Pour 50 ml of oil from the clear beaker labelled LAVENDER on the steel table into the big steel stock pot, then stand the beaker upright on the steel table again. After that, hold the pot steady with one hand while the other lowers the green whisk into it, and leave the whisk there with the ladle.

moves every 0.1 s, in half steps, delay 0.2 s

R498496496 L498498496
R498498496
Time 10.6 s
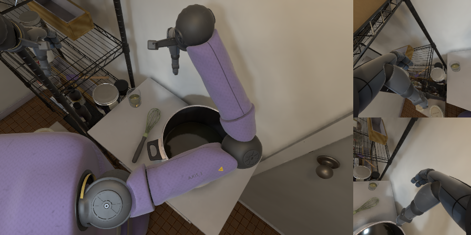C562 R507602353499600501492499600083t517489604i526592607m507592607e546606285 L421607350500600500509500400083t517511604i526408607m507408607e348576316

L497498498
Re502492494 Le498494503
R497498498e504486491 Le498490503
Re504484488 L498498496e499486504
Re505484486 L498502496e498488506
Re506478485 Le498484506
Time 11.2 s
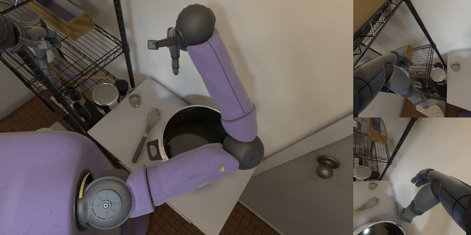C562 R507602353499600501492499600083t517489604i526592607m507592607e547604284 L421607351501600500509500400083t517511604i526408607m507408607e348575316

Re505476482 Le498482506
Re505474482 Le498480506
R496500495e505474482 Le497480508
Re505472482 Le497478508
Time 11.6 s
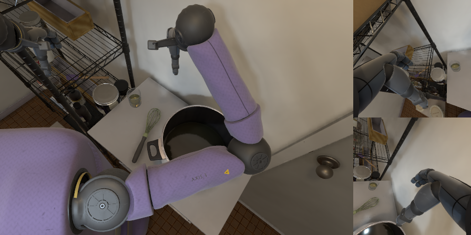C562 R507602353499600501492499600083t517489604i526592607m507592607e548598279 L421607351500600500509500400083t517511604i526408607m507408607e347570318

R498498496e505468482 Le498478506
Re504468483 L497498498e498480506
Re503470485 Le500480507
Re503468485 Le500478507
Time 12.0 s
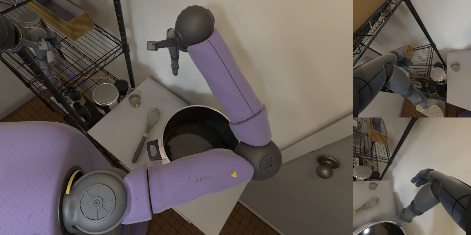C562 R507602353500600500492500600083t517489604i526592607m507592607e549594276 L421607351500600500509500400083t517511604i526408607m507408607e347566319

R498496496e503464485 Le500478507
Re503466485 Le501478506
Re502470489 Le501482506
Re501476491 Le502486504
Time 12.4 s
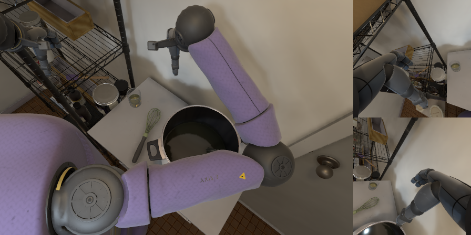C562 R507602353500600501492499600083t517489604i526592607m507592607e550585272 L421607351500600500509500400083t517511604i526408607m507408607e347560320

Re501480496 L497496498e502490504
Le501492503
R498494496
L498496496
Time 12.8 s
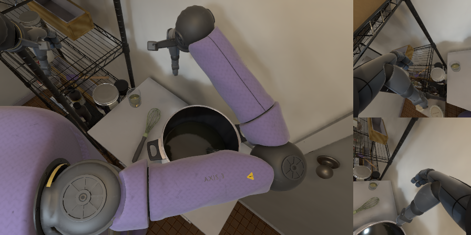C562 R507602353500600501492499600083t517489604i526592607m507592607e550581270 L421607351500600500509500400083t517511604i526408607m507408607e347558321

hold
hold
R497496498
hold
hold
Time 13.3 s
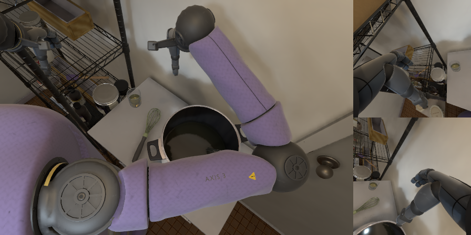C562 R507602353500600501492499600083t517489604i526592607m507592607e550580270 L421607351500600500509500400083t517511604i526408607m507408607e347557321

R492496497501498503500
R482496497501498506500
R468496500502496511500
R453496501502494518500
R439496504503492524500
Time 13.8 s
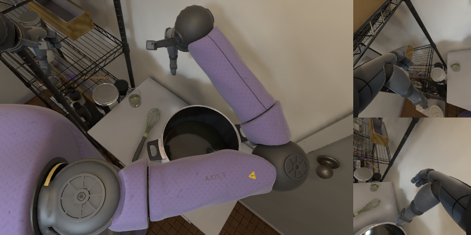C562 R505602353497600501491499600083t517489604i526592607m507592607e550580270 L421607351500600500509500400083t517511604i526408607m507408607e347557321

R428496506502490528500
R422500507503490534500
R422502507504490537500
R423504505504490537500
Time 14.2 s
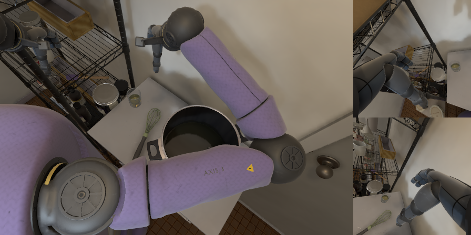C562 R491602355478597502485495599083t517489604i526592607m507592607e550580273 L421607351500600500509500400083t517511604i526408607m507408607e347557321

R424508504505492535500
R426510505507494536500e496502517
R428512506505496538500e494504520
R432516507505498538500e496508524
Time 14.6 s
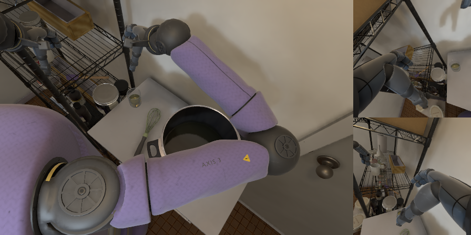C562 R474604357452588503481487597083t517489604i526592607m507592607e549581277 L421607351500600500509500400083t517511604i526408607m507408607e347557321

R435522506505500538500e493512527
R441522505505502535500
R447522502504502529500
R454524500503504527500
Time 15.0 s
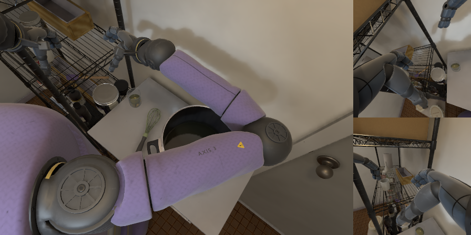C562 R459608359430571505485478596083t517489604i526592607m507592607e548582281 L421607351500600500509500400083t517511604i526408607m507408607e347557321

R460524499502506526500e488542521
R465524498501506523500e491554513
R470526501502508521500e488560511
R471526500502510518500
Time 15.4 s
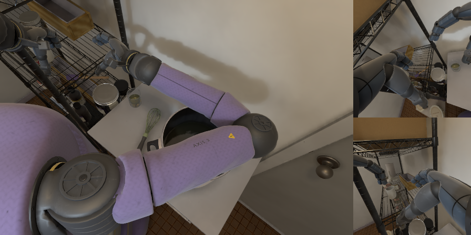C562 R449614360416554509493474596083t517489604i526592607m507592607e545591287 L421607351500600500509500400083t517511604i526408607m507408607e347557321

R474528499502510518500
R477532499499512519500
R478536500499514519500
R480544498499520519500
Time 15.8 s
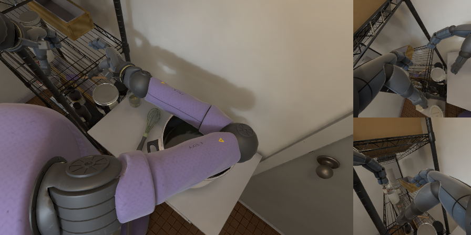C562 R444619361411543514502473596083t517489604i526592607m507592607e543602287 L421607351500600500509500400083t517511604i526408607m507408607e347557321

R481554499496524519500
R488564499495528518500
R495568497494532515500
R501570496492536512500e433590435
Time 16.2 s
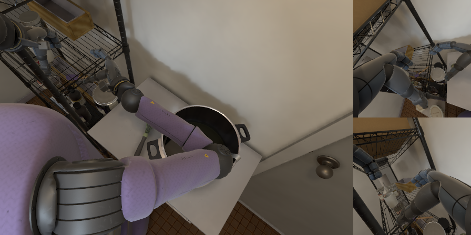C562 R441629362409530527521476595083t517489604i526592607m507592607e535623282 L421607351500600500509500400083t517511604i526408607m507408607e347557321

R507570497490536508500
R512570496488536506500
R518570495488536504500
R521568498487534501500
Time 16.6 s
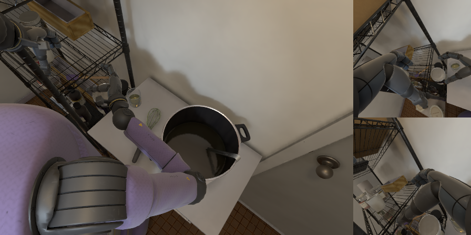C562 R442645362416526549546485587083t517489604i526592607m507592607e521643268 L421607350500600500509500400083t517511604i526408607m507408607e347557321

R526568498486534500500e444530461
R529570500485534497500
R532570500483534496500
R533570501483534496500
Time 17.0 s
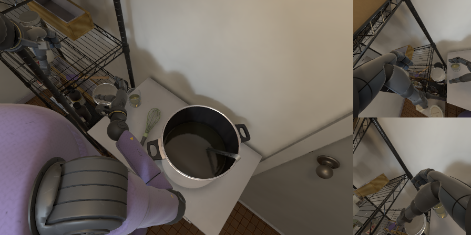C562 R448661362431531566568494574083t517489604i526592607m507592607e507653256 L421607350500600500509500400083t517511604i526408607m507408607e347557321

R535570502482532495500e452514491
R538574505481532492500e459512503
R543576508481532492500e459512510
R544580511481530492500e465510522
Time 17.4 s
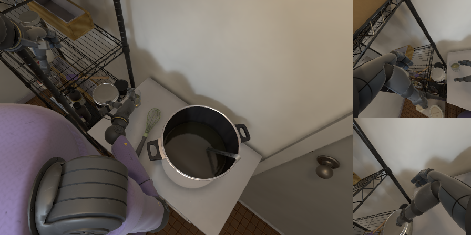C562 R457677363450542575583500555083t517489604i526592607m507592607e495657251 L421607350500600500509500400083t517511604i526408607m507408607e347557321

R543580515482528490500e472508534
R535572519486524493500e472506541
R524560521489518495500e472504541
R512542521493510495500
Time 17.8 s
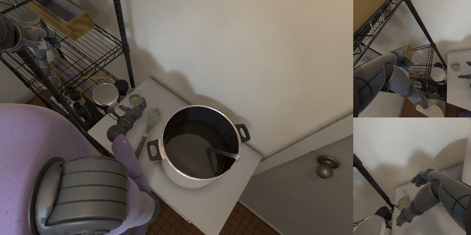C562 R467696367470555578593501536083t517489604i526592607m507592607e488659255 L421607351500600500509500400083t517511604i526408607m507408607e347557321

R503526517497504498500
R499510509498502499500
hold
hold
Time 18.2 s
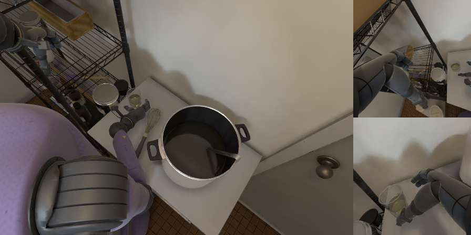C562 R469705371476559577596500529083t517489604i526592607m507592607e483659262 L421607351500600500509500400083t517511604i526408607m507408607e347557321

hold
hold
hold
R498496496
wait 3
R497502505
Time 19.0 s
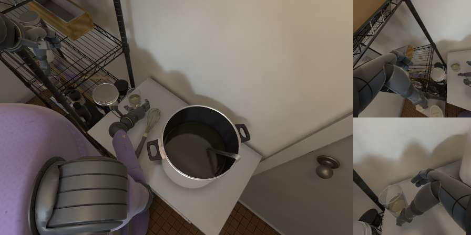C562 R469704371477559577596500529083t517489604i526592607m507592607e483659263 L421607351500600500509500400083t517511604i526408607m507408607e347557321

R494506513
R491512523
R490516532
R487518540
R486518541
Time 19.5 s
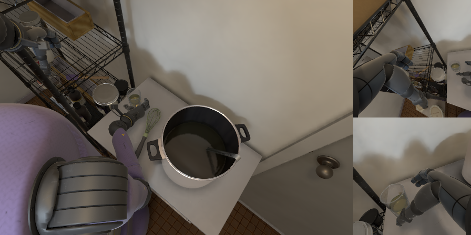C562 R468706374477559577596500529083t517489604i526592607m507592607e481659266 L421607350500600500509500400083t517511604i526408607m507408607e347557321

R487516537
R488512531
R491508523
R494504515
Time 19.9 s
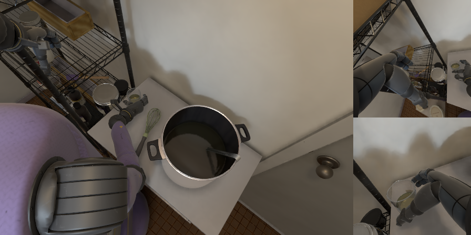C562 R465711384477559577596500529083t517489604i526592607m507592607e475657279 L421607351500600500509500400083t517511604i526408607m507408607e347557321

R497500508
hold
hold
Rt500504501i500495500m500495500
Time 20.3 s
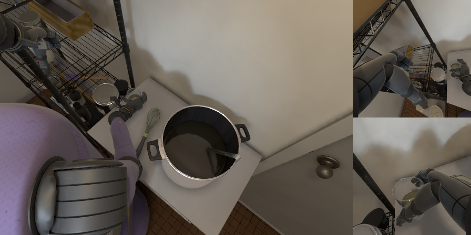C562 R464712387477559577596500529083t517489604i526592607m507592607e474656282 L421607351500600500509500400083t517511604i526408607m507408607e347557321

hold
Ri500495500m500495500
Rt500507501i500495500m500495500
Ri500495500m500495500
Rt500506500i500495500m500495500
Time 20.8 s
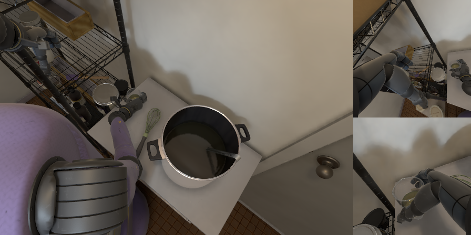C562 R464712387477559577596500529078t517493605i526587607m507587607e474656282 L421607351500600500509500400083t517511604i526408607m507408607e347557321

Rt500504500i500495500m500495500
Rt500503500i500495500m500495500
Rt500504500i500495500m500495500
Rt500502500i500495500m500501500
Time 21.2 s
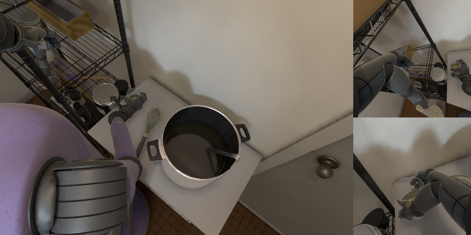C562 R464713387477559577596500529065t517500606i526581607m507581607e474656282 L421607351500600500509500400083t517511604i526408607m507408607e347557321

Rt500499500i500495500m500501500
Rt500504500i500497500m500499500
Rt500514501i500491500m500495500
Rt501523500i500485499m500492500
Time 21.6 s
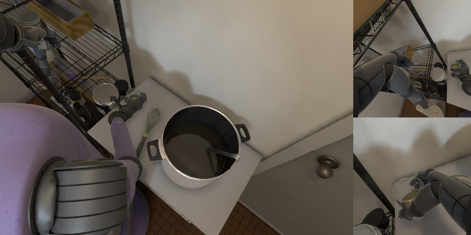C562 R464713387477559577596500529064t517500606i526579607m507579607e474656282 L421607351500600500509500400083t517511604i526408607m507408607e347557321

Rt501525499i500483498m500491500
Ri500483498
hold
hold
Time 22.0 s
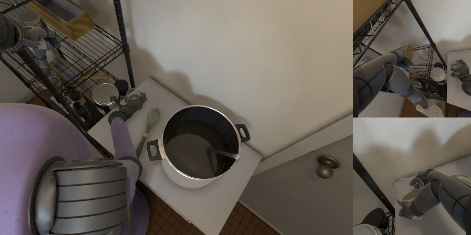C562 R464713387477559577596500529060t517502606i526578607m507578607e474656282 L421607351500600500509500400083t517511604i526408607m507408607e347557321

R499488497
R501476496
R503460495500504500500
R508446491500506500500
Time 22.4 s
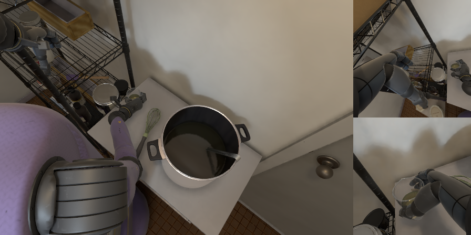C562 R464711387477559577596500529060t517503606i526578607m507578607e474656282 L421607351500600500509500400083t517511604i526408607m507408607e347557321

R515430489502510501500e516506477
R523420484500514500500e519506479
R531410480500518500500e531502487
R536404476500522500500e549496500
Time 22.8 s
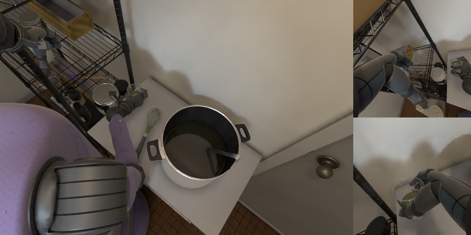C562 R467699385481559578597500523060t517503606i526578607m507578607e476658277 L421607350500600500509500400083t517511604i526408607m507408607e347557321

R539404471501524498500e556490510
R540408470500526500500e536492508
R544410467500528500500e513498502
R547410464501530498500e503500499
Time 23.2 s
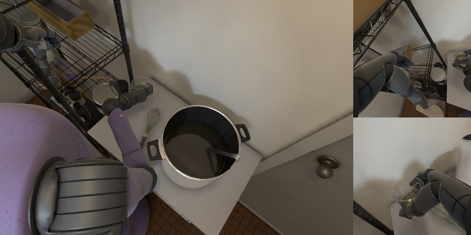C562 R477677379496560580600500504060t517503606i526578607m507578607e487657275 L421607351500600500509500400083t517511604i526408607m507408607e347557321

R549412461501530498500e501500503
R551416458500530500500e499498504
R552422453500530500500e497500505
R554426450501530498500e491502503
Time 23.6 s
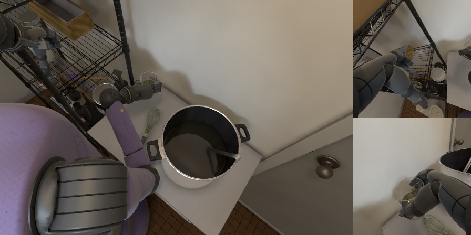C562 R487661372512560579599500485060t517503606i526578607m507578607e487657275 L421607351500600500509500400083t517511604i526408607m507408607e347557321

R556432444498530496500e496500502
R558438438495530494500e503498502
R558448433491528492500e493502495
R560460427487526491500e497504486
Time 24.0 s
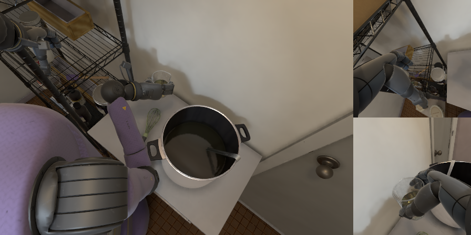C562 R500647361530561574593499464060t517503606i526578607m507578607e487657275 L421607351500600500509500400083t517511604i526408607m507408607e347557321

R559474422482522490500e500504476
R560486417479518488500e505506462
R556502415475514487500e512506447
R551514416471510485500e517502436
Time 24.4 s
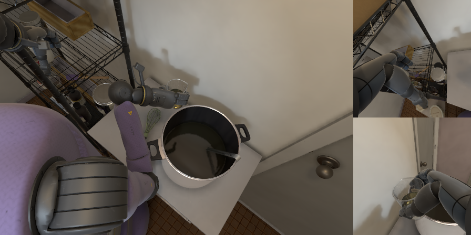C562 R513640345546566560585488449060t517503606i526578607m507578607e487658271 L421607351500600500509500400083t517511604i526408607m507408607e347557321

R546522420469506486500e507502427
R541528426467502484500e499500424
R537532433467500484500
R534532441469498486500
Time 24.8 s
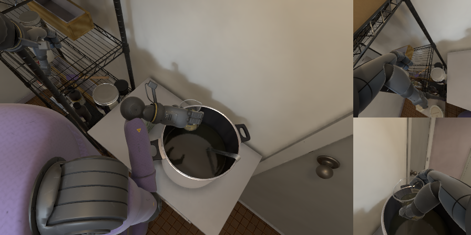C562 R525644327556572542580468449060t517503606i526578607m507578607e489658257 L421607350500600500509500400083t517511604i526408607m507408607e347557321

R530526453470498487500
R526520462472498488500e508490460
R520512470476500489500e490496472
R513508477481500492500e492498480
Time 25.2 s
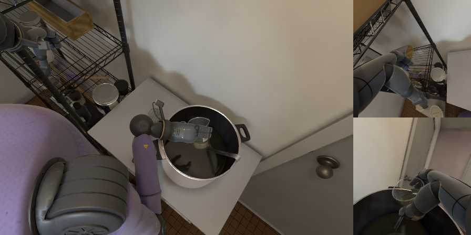C562 R533651315563573526576449460060t517502606i526578607m507578607e493656242 L421607350500600500509500400083t517511604i526408607m507408607e347557321

R507502486487500494500
R507498490491500496500
hold
R498498496
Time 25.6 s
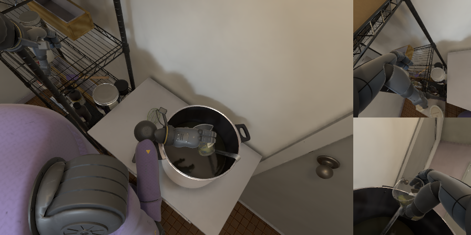C562 R536653311567572517573440467060t517502606i526578607m507578607e492655238 L421607351500600500509500400083t517511604i526408607m507408607e347557321

hold
hold
hold
hold
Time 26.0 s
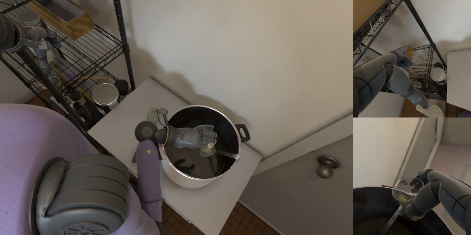C562 R536653311567572515573439468060t517502606i526578607m507578607e492655237 L421607351500600500509500400083t517511604i526408607m507408607e347557321

R497494498498500496500
R497492498496498495500
R497492498491498496500
R497490498486500493500
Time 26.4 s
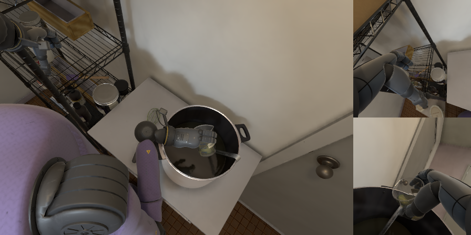C562 R536653311568571515572438468060t517502606i526578607m507578607e492655237 L421607351500600500509500400083t517511604i526408607m507408607e347557321

R497488501482500490500e497504515
R496488502480500491500e495506514
R496488499480500491500e494504513
R496488499484500491500e490504510
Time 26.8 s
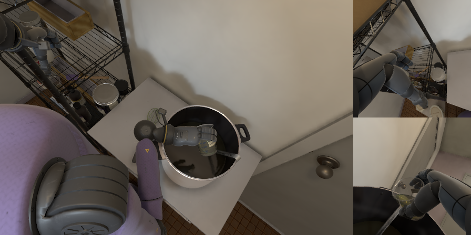C562 R536651311572569507568431476060t517502606i526578607m507578607e493655238 L421607351500600500509500400083t517511604i526408607m507408607e347557321

R496490499487500494500
R497492501487500494500
R498492499487500494500
R498492499489500495500
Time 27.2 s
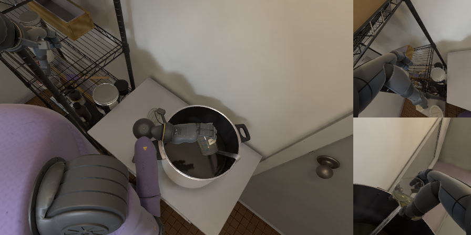C562 R536650311576565499565425485060t517502606i526578607m507578607e491656240 L421607351500600500509500400083t517511604i526408607m507408607e347557321

R496492499489500495500
R494492501489500495500
R496492502489500495500
R497492501489500495500e493502507
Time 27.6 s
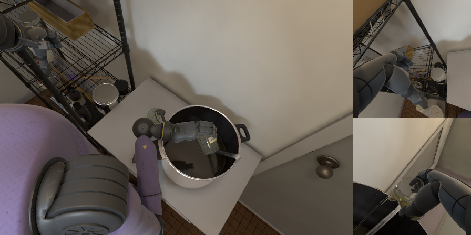C562 R536649312578562493561422492060t518502606i526578607m507578607e493656241 L421607351500600500509500400083t517511604i526408607m507408607e347557321

R497494498491500496500e489502505
R497494498492500497500
hold
hold
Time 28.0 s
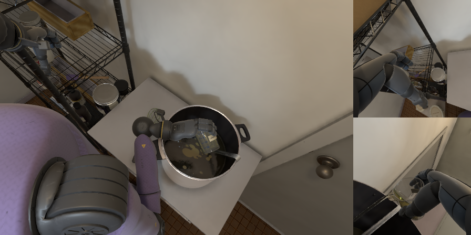C562 R536648312580559489559419498060t518502606i526578607m507578607e492656242 L421607351500600500509500400083t517511604i526408607m507408607e347557321

hold
hold
hold
hold
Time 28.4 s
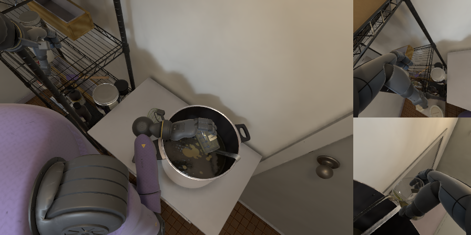C562 R536648312580558488559419499060t518502606i526578607m507578607e492656242 L421607351500600500509500400083t517511604i526408607m507408607e347557321

hold
hold
hold
hold
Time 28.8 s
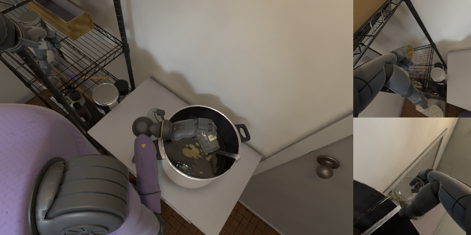C562 R536648312580558488559419499060t518502606i526578607m507578607e492656242 L421607351500600500509500400083t517511604i526408607m507408607e347557321

hold
hold
hold
hold
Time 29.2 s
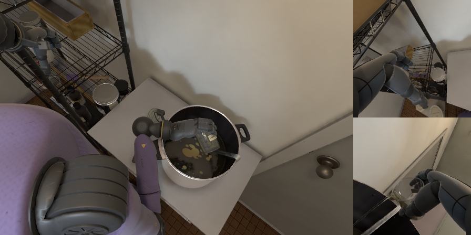C562 R536648312580558488559419499060t518502606i526578607m507578607e492656242 L421607351500600500509500400083t517511604i526408607m507408607e347557321

hold
R497498498503502499500
R498500496506502502500
R499502494511500505500
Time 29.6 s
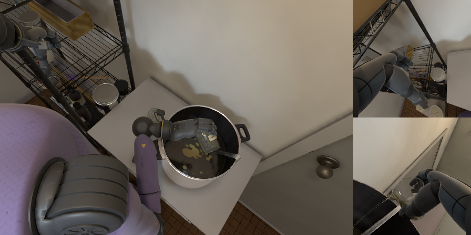C562 R536648312580558488559419498060t518502606i526578607m507578607e492656242 L421607351500600500509500400083t517511604i526408607m507408607e347557321

R500502493517500507500
R498504492523500509500
R498506492528500512500
R501508491530500513500
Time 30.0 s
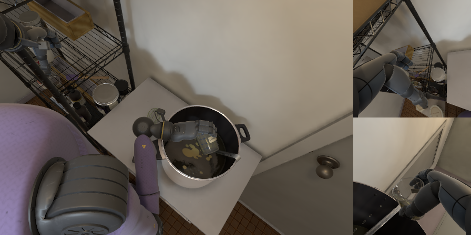C562 R536649312578563494562422490060t518502606i526578607m507578607e491657242 L421607351500600500509500400083t517511604i526408607m507408607e347557321

R500510493531500514500
R496508495533500516500
R492504502531500514500e488502496
R483494515533500513500
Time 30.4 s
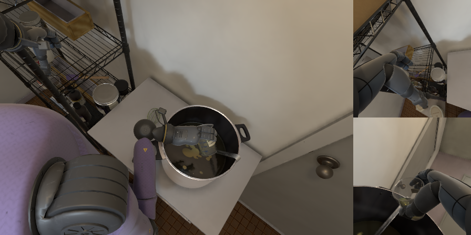C562 R536652311570571511571435471060t518502606i526578607m507578607e486657239 L421607351500600500509500400083t517511604i526408607m507408607e347557321

R473484532533500513500
R468474546531498514500
R467466555531496514500
R466464564533496516500e483510571
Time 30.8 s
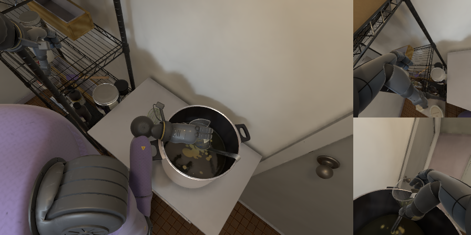C562 R531650318562573529577452458060t517502606i526578607m507578607e482659245 L421607351500600500509500400083t517511604i526408607m507408607e347557321

R464464573531494514500e484506576
R463466579530492513500e480502578
R460470582529490515500e478498575
R455476583527486514500e478496567
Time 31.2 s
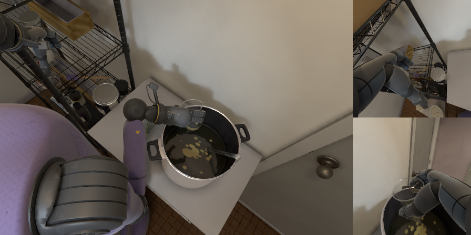C562 R523643335552570548583471452060t517502606i526578607m507578607e477660260 L421607351500600500509500400083t517511604i526408607m507408607e347557321

R452486584524484514500e496494555
R449498581521480512500e515492545
R447508577519478511500e535490534
R443522572515476510500e549490527
